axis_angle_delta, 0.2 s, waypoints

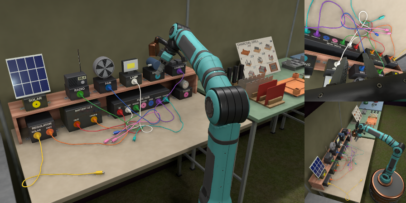R 637 36 323, 25 37 -89, -83 56 0, 34. Base. Camera -638 446 819, 86 -25 -45, -28 -96 -1

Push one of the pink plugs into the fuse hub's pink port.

position: -1.2 6.6 -6.0; rotation: 0.27 -0.11 0.96 19.2
base: 0.0 0.0 0.0
